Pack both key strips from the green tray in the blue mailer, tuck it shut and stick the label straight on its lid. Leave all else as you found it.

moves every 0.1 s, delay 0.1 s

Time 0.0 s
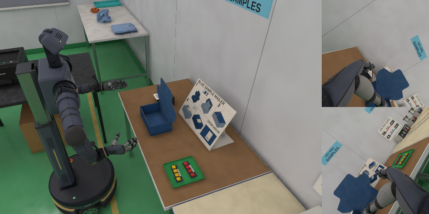C537 R448740506546489588588493453096t515488623i521606624m504606625r487607622l472604602e403680445 L421732631575485436435501424096t515512623i521394624m504394625r487393622l472396602e291752646

hold
B500500497
B499500489
B497500478
R499500499 B496500468
B495500459
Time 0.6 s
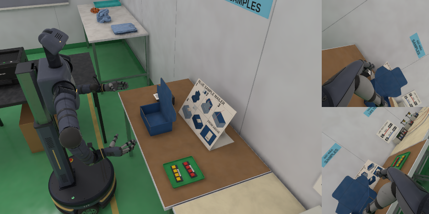C537 R444740501550489586586493449096t515488623i521606624m504606625r487607622l472604602e399680443 L424733627572485433432501427096t515512623i521394624m504394625r487393622l472396602e293752647

R499500499 L500500499 B494500450
B493500442
B492500435
L500499499 B492501430
B491501426
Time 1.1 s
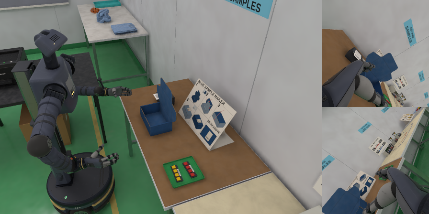C537 R423740477567489573573493432096t515488623i521606624m504606625r487607622l472604602e369680431 L431733604556485419418501443096t515512623i521394624m504394625r487393622l472396602e307752652

B491501424
R499499500 B491501423
B491501423
R500500500 B491501424
B491501428
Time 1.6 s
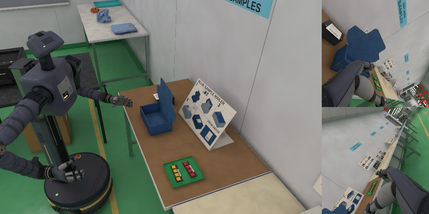C537 R388740453586489550549493413096t515488623i521606624m504606625r487607622l472604602e323680425 L433732572530485406405501470096t515512623i521394624m504394625r487393622l472396602e328752654

B491501433
B492500439
B494500446
B495500454
L501501501 B496500463
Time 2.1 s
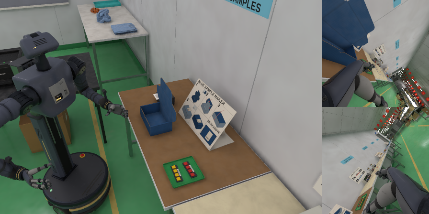C537 R355740442595489528527493404096t515488623i521606624m504606625r487607622l472604602e284680430 L427732547506485401400501493096t515512623i521394624m504394625r487393622l472396602e346752651

R501500501 B497500473
B498500483
R502500500 L501500501 B499500492
R502500500 L501500501 B505500492
B514500482
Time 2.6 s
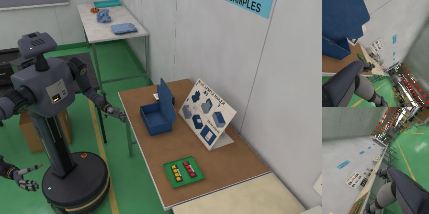C537 R345740440597489521520493402096t515488623i521606624m504606625r487607622l472604602e270680435 L424732540499485401400501501096t515512623i521394624m504394625r487393622l472396602e352752649

B523500467
R501501498 L502501497 B532499454
B539498443
B545498436
B549497431
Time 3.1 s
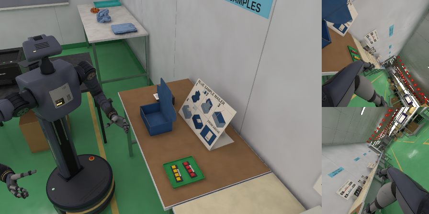C537 R338740428599489504504493400096t515488623i521606624m504606625r487607622l472604602e264680435 L432732514483485403402501517096t515512623i521394624m504394625r487393622l472396602e375752636

B551497427
R499501499 B550497428
B549497430
B546497435
B540497443
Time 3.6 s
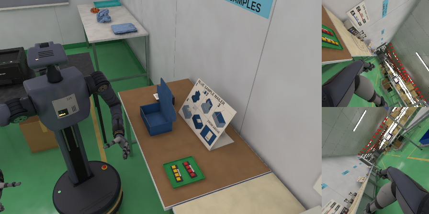C537 R321740411597489477477493403096t515488623i521606624m504606625r487607622l472604602e253680438 L436732468457485411410501543096t515512623i521394624m504394625r487393622l472396602e414752601

R500499501 B533498454
R500499502 B525499467
R500499501 B515499479
B506499491
R500499502 L500499503 B501499503
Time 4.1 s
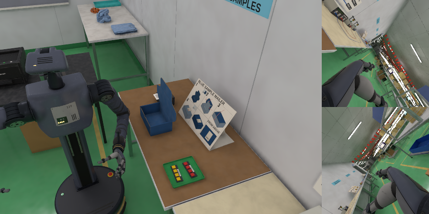C537 R312741404593489464463493407096t515488623i521606624m504606625r487607622l472604602e246680442 L433733444445485418417501556096t515512623i521394624m504394625r487393622l472396602e432752576

B499499512
B499499519
R501500499 B500499525
R501500499 L501500500 B500499532
B499499540
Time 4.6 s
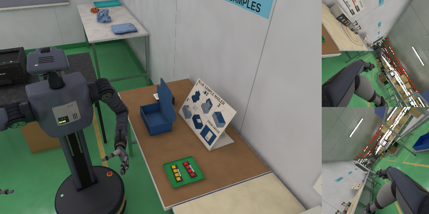C537 R320740402595489470469493405096t515488623i521606624m504606625r487607622l472604602e251680436 L438732450450485414413501550096t515512623i521394624m504394625r487393622l472396602e430752580

R501499500 B499499546
B499499551
R501500500 B500499557
B500499562
B499499567
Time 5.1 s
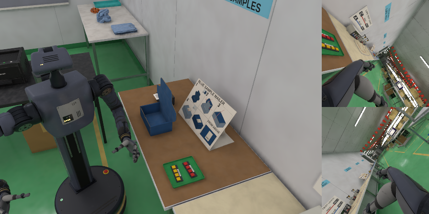C537 R345740397599489489489493401096t515488623i521606624m504606625r487607622l472604602e269680418 L451732468468485406405501532096t515512623i521394624m504394625r487393622l472396602e418752593

L500500501 B499499571
B500499574
B500499577
R501500500 L501500500 B499499579
B499499580
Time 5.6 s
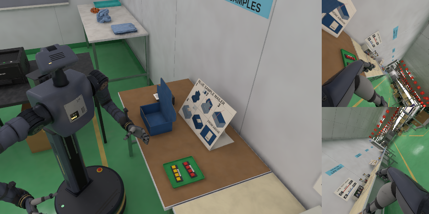C537 R382740399598489518517493402096t515488623i521606624m504606625r487607622l472604602e302680398 L464732497496485401400501504096t515512623i521394624m504394625r487393622l472396602e397752607

B500499581
B500499581
B500499581
B500499580
B500499578
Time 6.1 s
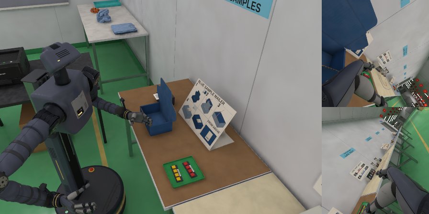C537 R420740414587489547547493412096t515488623i521606624m504606625r487607622l472604602e344680388 L467732532527485405404501473096t515512623i521394624m504394625r487393622l472396602e370752616

B499499575
B499499572
B500499568
B501499563
B500499559
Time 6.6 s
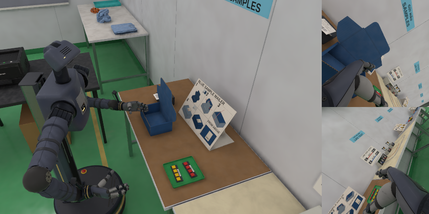C537 R448740436571489570570493428096t515488623i521606624m504606625r487607622l472604602e384680390 L461732563552485416415501447096t515512623i521394624m504394625r487393622l472396602e343752616

B500499554
B500499547
R499500499 L500500499 B501499541
B501499535
B500499528
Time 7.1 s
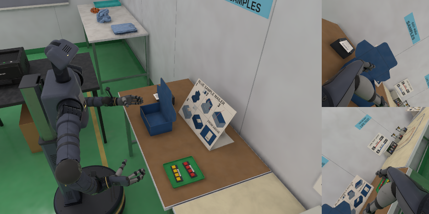C537 R464740454556489582582493443096t515488623i521606624m504606625r487607622l472604602e410680398 L452732581567485427427501432096t515512623i521394624m504394625r487393622l472396602e326752612

B500499521
B501499513
R499500499 L500500499
L501500499
hold
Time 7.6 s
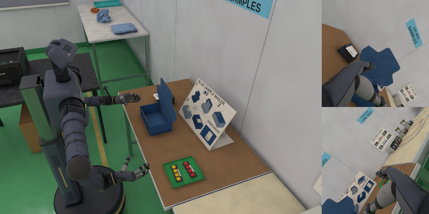C537 R468740460552489585585493447096t515488623i521606624m504606625r487607622l472604602e419680402 L449733586571485431431501428096t515512623i521394624m504394625r487393622l472396602e320752609

hold
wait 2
B500500500
Li498500500m500513500r500505501
Li496500500m500539491r500528499l501515506
Li495500500m501555468r501559478l505546502
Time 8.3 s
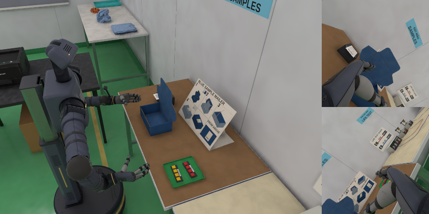C537 R468740460552489585585493447096t515488623i521606624m504606625r487607622l472604602e420680402 L449732586571485431431501428096t515512623i521394624m504397625r487394622l472396602e320752609

Lm502544454r502557452l507562477
Li498500500m502520462r503531449l505544453
Lm501505481l502515461
Lr500500490l500500480
hold
